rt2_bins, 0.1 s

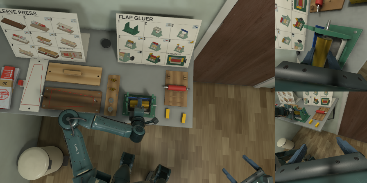R 356 -314 207, 48 59 -64, 77 -64 -1, 100. L 486 174 67, 73 20 -65, -63 -17 -76, 43. Base. Camera 310 128 1122, 22 7 -97, 34 -94 1

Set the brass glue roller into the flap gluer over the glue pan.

0 128 128 128 128 128 128 23 128 128 126 128 128 128 177 128 128 128
